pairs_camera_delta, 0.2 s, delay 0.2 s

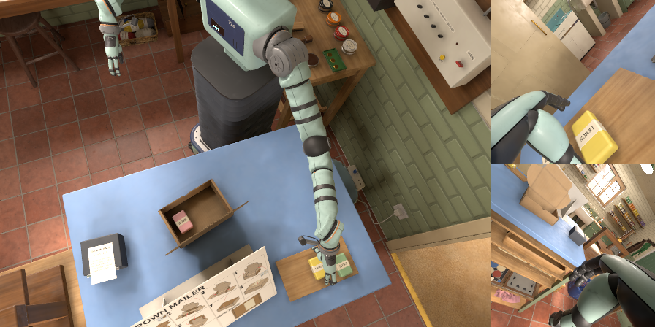R -462 -353 1160, -9 50 86, -2 86 -51, 52, tips 13 7 105, 18 72 106, 3 72 105. L 256 348 1080, -8 34 94, -34 -89 30, 81, tips 13 20 98, 18 -98 100, 3 -99 100. Base. Camera 2031, 8 -35 -93

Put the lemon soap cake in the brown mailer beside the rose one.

R: position x=+0 y=+1 z=+0 grip=+1 thumb thumb_x=+0 thumb_y=+0 thumb_z=+0 index index_x=+0 index_y=+0 index_z=+0 middle middle_x=+0 middle_y=+0 middle_z=+0 | L: position x=-3 y=+14 z=+33 rotation rx=+0.0 ry=-0.1 rz=-0.3 thumb thumb_x=+0 thumb_y=-1 thumb_z=+1 index index_x=+0 index_y=-3 index_z=-2 middle middle_x=+0 middle_y=+1 middle_z=+1 | base forward=+0 left=+0 turn_left=+0.0
